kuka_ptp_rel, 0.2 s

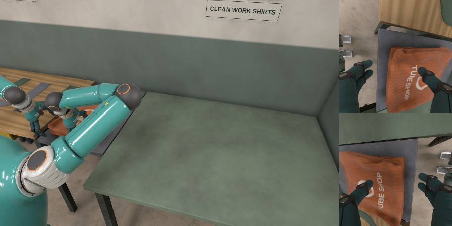R joints 137 65 -86 139 -94 81 102, 411 -93 110, 39 2 -92, -92 -5 -39, 98, tips 0 -58 146, 12 57 146, -12 57 147. L joints 131 61 -78 140 -93 90 112, 401 92 108, 39 2 -92, 92 7 39, 98, tips 0 58 145, 12 -57 147, -12 -57 147. Torso joints 350. Base. Camera -217 -702 787, 77 22 -60, 28 -96 0

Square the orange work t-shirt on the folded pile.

R: PTP_REL {A1 2.61, A2 0.46, A3 0.30, A4 -1.68, A5 4.14, A6 0.38, A7 -1.95}
R: GRIP(98.3)
L: PTP_REL {A1 1.24, A2 1.20, A3 1.83, A4 -1.88, A5 3.60, A6 0.16, A7 -3.16}
L: GRIP(98.8)
